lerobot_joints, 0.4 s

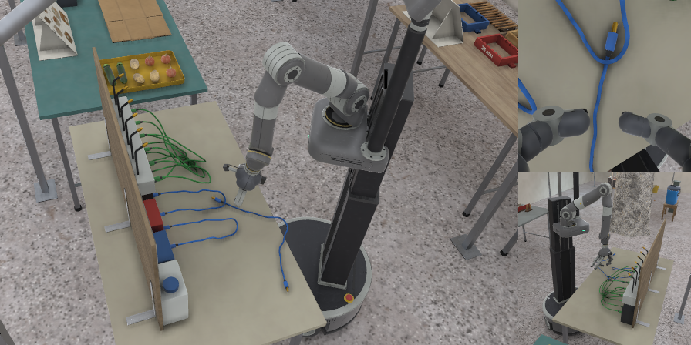R joints -43 48 -6 134 46 -13 93, 388 182 895, 22 -9 -97, -6 -100 8, 27, tips 0 -26 158, 30 123 158, 0 24 160, -30 124 157. Torso joints 943. Base. Camera 231 1498 2454, 5 -68 -73, -98 -17 9
{"j1.pos": -43.3, "j2.pos": 48.3, "j3.pos": -5.5, "j4.pos": 134.1, "j5.pos": 46.1, "j6.pos": -13.5, "j7.pos": 93.4, "grip.pos": 18, "thumb_x.pos": 0.0, "thumb_y.pos": -26.4, "thumb_z.pos": 157.7, "index_x.pos": 30.3, "index_y.pos": 123.3, "index_z.pos": 158.3, "middle_x.pos": 0.0, "middle_y.pos": 23.8, "middle_z.pos": 160.0, "ring_x.pos": -30.3, "ring_y.pos": 124.3, "ring_z.pos": 156.8, "t1.pos": 943.3, "forward.pos": 0.0, "left.pos": 0.0, "turn_left.pos": 0.0}

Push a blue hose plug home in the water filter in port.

{"j1.pos": -39.0, "j2.pos": 53.2, "j3.pos": -2.1, "j4.pos": 130.4, "j5.pos": 47.3, "j6.pos": -13.2, "j7.pos": 96.6, "grip.pos": 18, "thumb_x.pos": 0.0, "thumb_y.pos": -26.3, "thumb_z.pos": 157.7, "index_x.pos": 30.3, "index_y.pos": 125.1, "index_z.pos": 156.6, "middle_x.pos": 0.0, "middle_y.pos": 23.4, "middle_z.pos": 160.6, "ring_x.pos": -30.3, "ring_y.pos": 123.8, "ring_z.pos": 157.1, "t1.pos": 943.4, "forward.pos": 0.0, "left.pos": 0.0, "turn_left.pos": 0.0}
